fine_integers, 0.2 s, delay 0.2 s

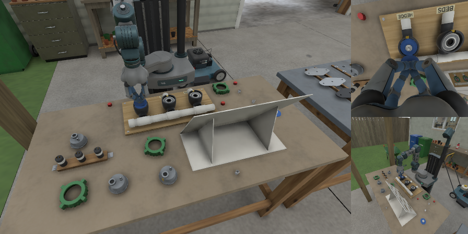R 407 -170 145, 0 -1 -100, 79 61 0, 3, tips 0 -10 157, 12 0 157, 0 12 157, -10 0 157. Base. Camera 1035 -173 647, -67 18 -72, 27 96 -1
40651,-16978,14502,13864,28115,-104,304,0,-962,15708,1186,0,15733,0,1242,15740,-995,0,15728,0,0,0

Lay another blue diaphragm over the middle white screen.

38191,-7326,14345,13885,28206,-30,0,0,-307,15349,-115,200,15033,0,-139,15012,204,200,15026,-2,2,0
